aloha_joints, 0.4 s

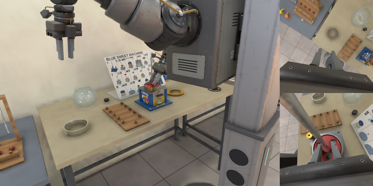R joints 85 41 -112 119 -26 -9 -104, 457 -87 134, 13 66 -74, 98 -18 1, 29. L joints 151 54 -131 129 -80 20 -14, 423 400 383, 19 9 -98, 18 -98 -5, 30. Torso joints 742. Base. Camera -277 669 497, 69 -62 -37, -68 -73 -7
[2.632, 0.942, -2.278, 2.245, -1.389, 0.354, -0.252, 0.27, 1.489, 0.718, -1.960, 2.082, -0.461, -0.162, -1.808, 0.26, 0.742, 0.000, 0.000, 0.000]

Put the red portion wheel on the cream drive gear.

[2.632, 0.942, -2.278, 2.245, -1.389, 0.354, -0.252, 0.27, 1.486, 0.718, -1.960, 2.078, -0.459, -0.159, -1.812, 0.35, 0.742, 0.000, 0.000, 0.000]
